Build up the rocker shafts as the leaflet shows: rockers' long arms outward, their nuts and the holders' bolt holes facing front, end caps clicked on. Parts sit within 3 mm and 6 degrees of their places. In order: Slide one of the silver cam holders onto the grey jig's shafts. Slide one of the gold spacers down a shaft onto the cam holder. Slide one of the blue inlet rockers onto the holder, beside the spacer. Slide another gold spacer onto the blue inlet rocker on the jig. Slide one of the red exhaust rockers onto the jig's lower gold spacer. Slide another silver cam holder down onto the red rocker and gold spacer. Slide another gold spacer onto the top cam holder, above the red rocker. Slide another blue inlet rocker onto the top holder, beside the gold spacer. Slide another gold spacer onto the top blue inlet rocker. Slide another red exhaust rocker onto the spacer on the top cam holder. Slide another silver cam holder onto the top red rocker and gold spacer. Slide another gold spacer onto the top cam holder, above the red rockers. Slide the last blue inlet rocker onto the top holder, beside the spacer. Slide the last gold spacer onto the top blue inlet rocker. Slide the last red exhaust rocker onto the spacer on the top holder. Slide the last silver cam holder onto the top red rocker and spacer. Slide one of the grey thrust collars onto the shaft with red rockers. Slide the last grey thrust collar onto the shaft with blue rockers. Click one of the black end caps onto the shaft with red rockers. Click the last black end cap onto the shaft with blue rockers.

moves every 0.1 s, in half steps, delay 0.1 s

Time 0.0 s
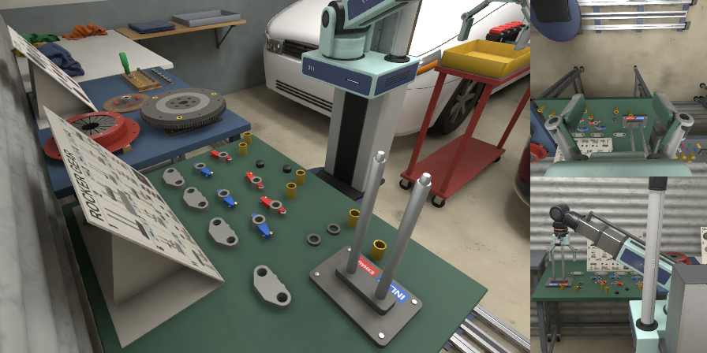C536 R618537422500600500562500422096e611491444

hold
R493500500
R482502497
R458508495498496501500
R432516491498492504500
R405524488494486506500
R386532483492480509500
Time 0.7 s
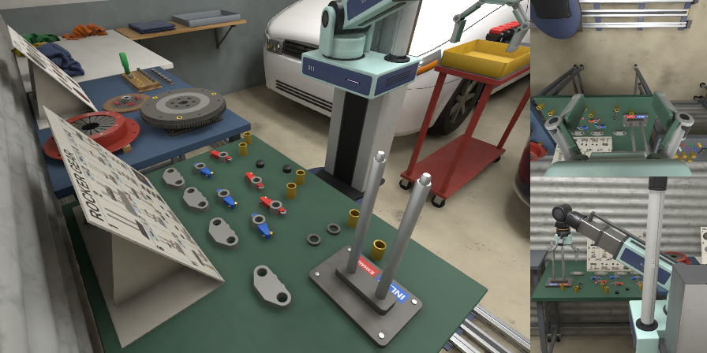C536 R610539421499600499564500423096e603493444

R375540480488474511500
R371544480487470514500
R369544481485468514500
R369542481485466514500
R370542483484464512500
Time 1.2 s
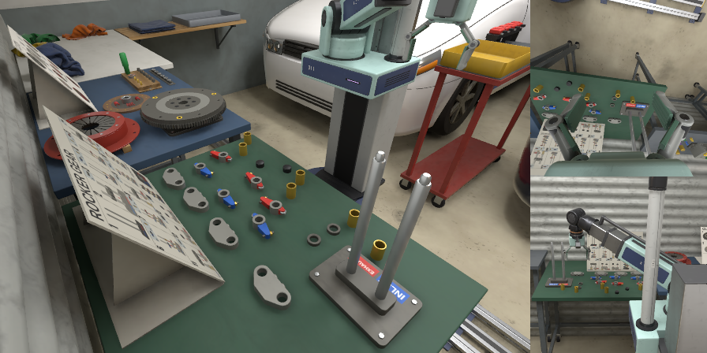C536 R583547417493599490578499438096e583501447

R372542482484464512460
R370542483483464510500
R370540483483464510500
R370540483483464510500
R370538483482464508500
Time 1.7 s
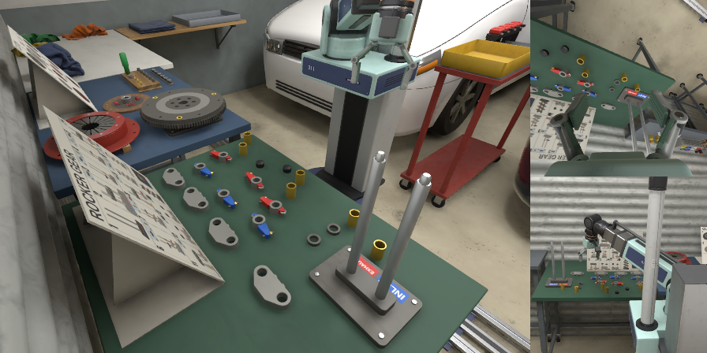C536 R555556413490596475592499461067e561510451

R370540483482464506500
R368538484482464506500
R370538483481464504500
R370536483481464504500
R370538483480464502500
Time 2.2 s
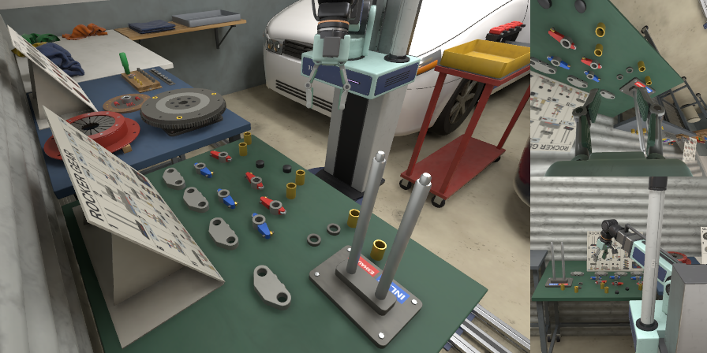C536 R528565410496592461599499487056e535519455

R368536484480464502500
R371536485482464501500
R371536485481464499500
R371536485481464499500
R371538485482464497500
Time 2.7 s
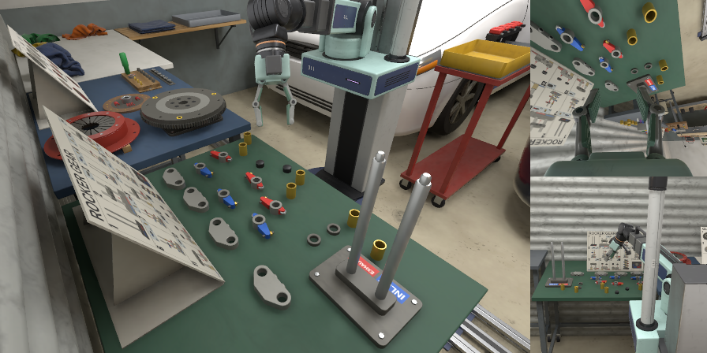C536 R500573406508586449599499514056e505528456

R371536485482464497500
R371536485483462494500
R371536485483462494500
R371536485483462494500
R378538485484464493500
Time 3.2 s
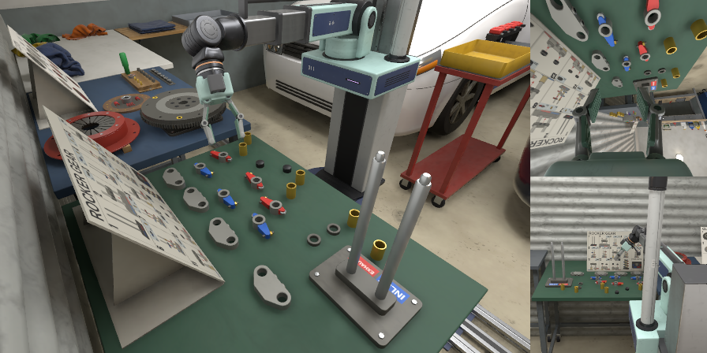C536 R472581403526578443591499541056e471539453

R391536487486468492500
R416534491490476494500
R443528494493484495500
R471520498
R488512500
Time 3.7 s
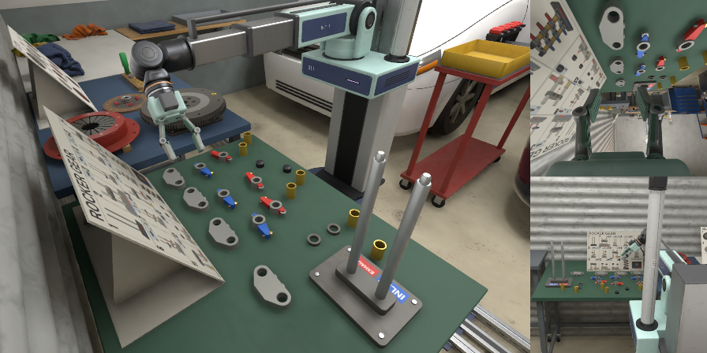C536 R452588401541571443581500558056e447548449

hold
hold
hold
R500510500
R502522499
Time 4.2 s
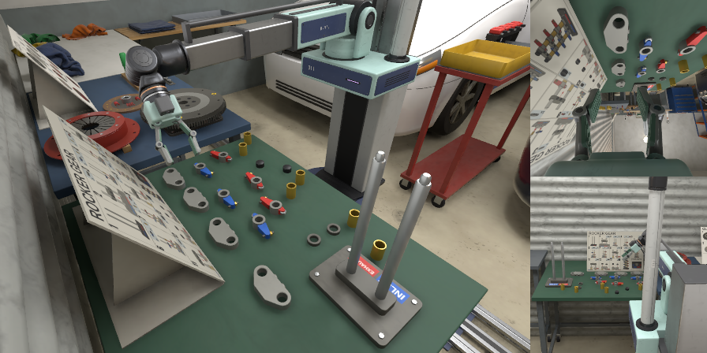C536 R452589401542571443581500559056e447548449

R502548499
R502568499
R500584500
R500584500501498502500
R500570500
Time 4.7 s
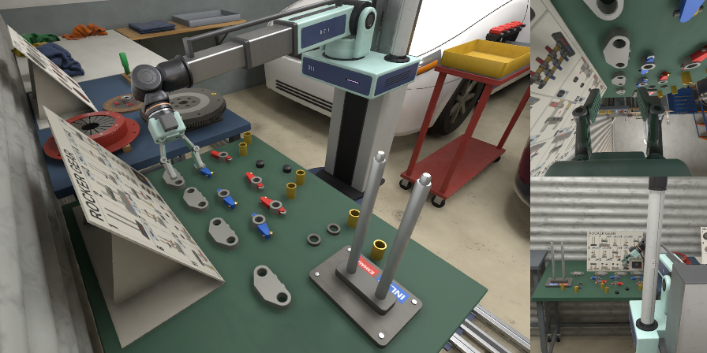C536 R452603401542571443581500559056e447560449

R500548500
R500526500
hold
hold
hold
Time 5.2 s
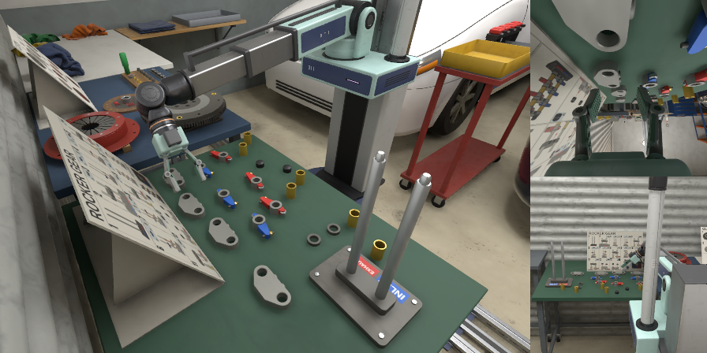C536 R452609401542571444580500560056e447566449

hold
R499498494
R496496486
R492496470497496499500
R489496460497494499500
R489500460
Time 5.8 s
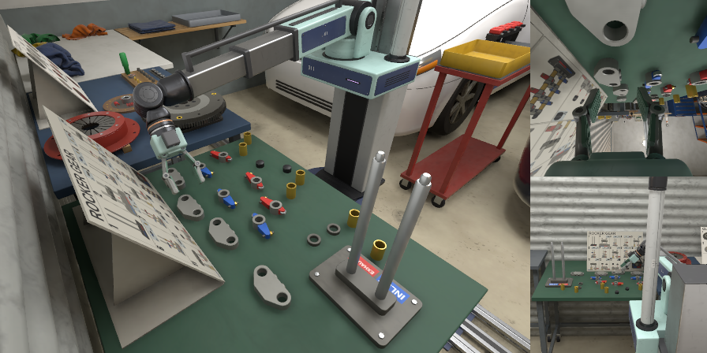C536 R451609397543571444579500561056e445565445

R492504470500496500500
hold
hold
hold
hold
R500508500
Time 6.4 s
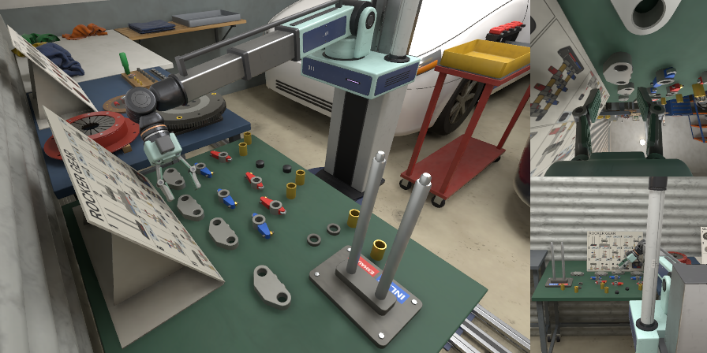C536 R450609393544571444578500562056e443566441

R500516500
R500532500
R498542501
R498542501
R498532501
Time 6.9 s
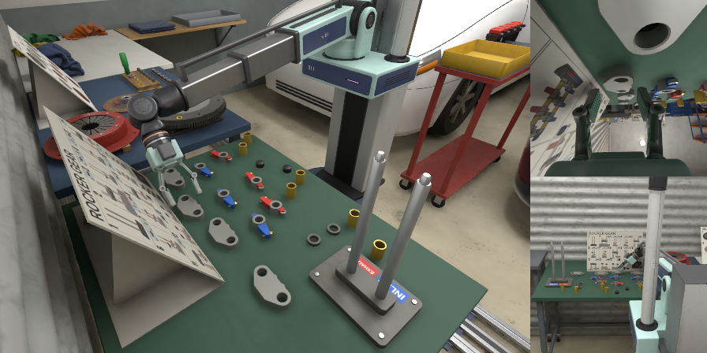C536 R450616393544570444578500562056e443572441

R500520500
R500512500502500499460
R499506498502500499460
R499502498502500499460
R500498500500500500460
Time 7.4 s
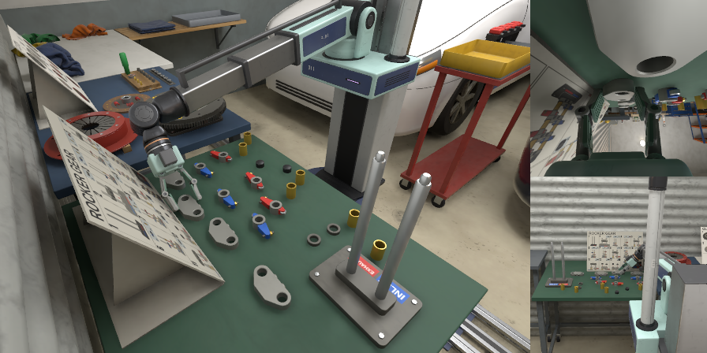C536 R450618393544571445578500562046e443574441

R500500500500500500490
R500500500500500500490
R500500500500500500490
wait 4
R500488500
R502474499
R509454495
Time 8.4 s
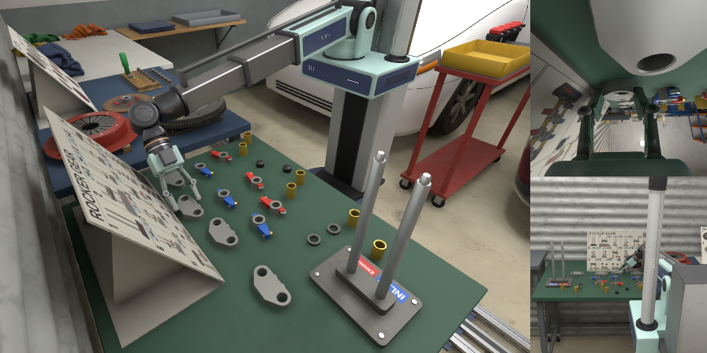C536 R450616393544571445578500562046e443572441

R521442485
R543428470
R564418456
R580416447500502500500
R585414444
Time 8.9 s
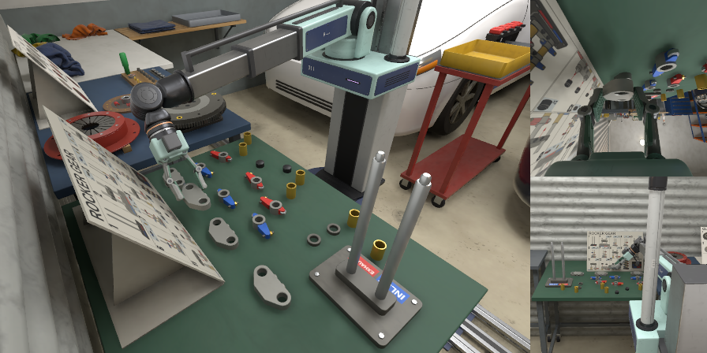C536 R459601386544571445578500562046e452559435

R589414442
R588412440
R588412440499502498500
R584412442
R584410442
